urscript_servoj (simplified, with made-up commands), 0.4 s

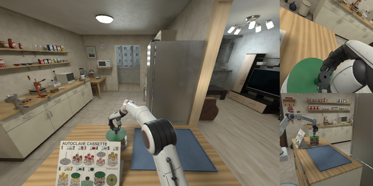R joints -22 37 72 19 54 -74, 699 374 209, 0 0 -100, 44 90 0, 29, tips 22 40 177, 34 90 178, 9 91 177, -15 61 80, -31 59 72. Torso joints 574. Base. Camera 35 158 819, 93 0 -37, 0 -100 0
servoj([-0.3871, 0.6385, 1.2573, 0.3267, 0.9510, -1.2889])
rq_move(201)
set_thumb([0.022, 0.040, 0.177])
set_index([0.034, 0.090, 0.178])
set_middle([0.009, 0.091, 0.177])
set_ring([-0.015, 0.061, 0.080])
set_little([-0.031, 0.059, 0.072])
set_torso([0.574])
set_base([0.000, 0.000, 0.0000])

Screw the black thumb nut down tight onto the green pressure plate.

servoj([-0.3878, 0.6464, 1.2699, 0.3428, 0.9301, -1.2974])
rq_move(230)
set_thumb([0.023, 0.051, 0.174])
set_index([0.032, 0.083, 0.176])
set_middle([0.009, 0.087, 0.176])
set_ring([-0.015, 0.061, 0.079])
set_base([0.000, 0.000, 0.0001])
